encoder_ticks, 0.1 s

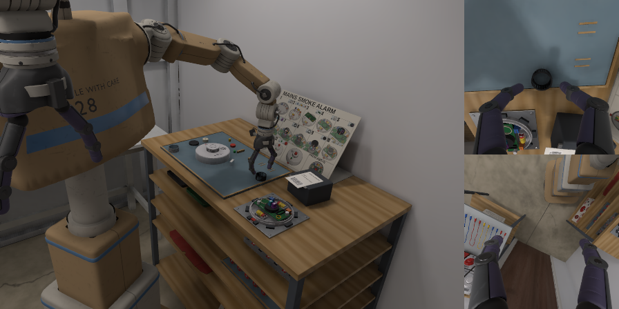R joints 151 41 -115 121 -84 47 73, 291 -287 464, 0 0 -100, 0 100 0, 126, tips 0 -74 146, 0 74 147. L joints 55 71 -88 70 -56 0 -30, 290 578 55, 0 0 -100, 48 88 0, 61, tips 0 39 146, 0 -38 146. Torso joints 677. Base. Camera 666 -553 707, -36 82 -45, 90 43 5
3764,2512,745,3424,1091,2580,2874,126,0,-74,146,0,74,147,2674,2855,1047,2843,1406,2051,1708,61,0,39,146,0,-38,146,677,0,0,2048

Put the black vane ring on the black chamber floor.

3764,2512,745,3423,1091,2580,2875,126,0,-74,146,0,74,147,2662,2845,1044,2828,1420,2054,1704,53,0,34,146,0,-33,146,677,0,0,2048
